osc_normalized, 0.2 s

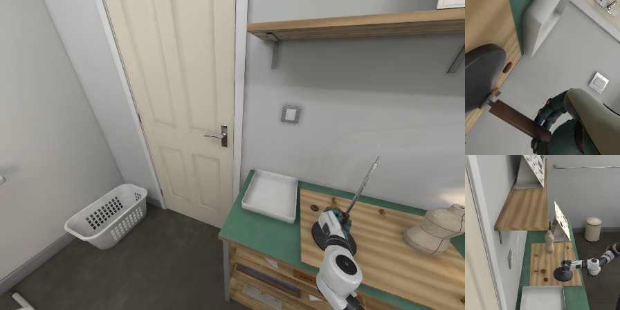R 410 -479 136, 27 -96 -7, 96 27 0, 16, tips 15 32 123, 24 63 125, 6 63 125, -10 43 56, -22 41 51. Base. Camera 121 -20 612, 85 -15 -51, -17 -99 1

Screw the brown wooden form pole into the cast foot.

[0.001, -0.001, -0.008, 0.000, 0.000, 0.000, 0.98, 0.000, 0.000, 0.000, 0.000, 0.000, 0.000, 0.000, 0.000, 0.000, 0.000, 0.000, 0.000, 0.000, 0.000, 0.000, 0.000, 0.000, 0.000]
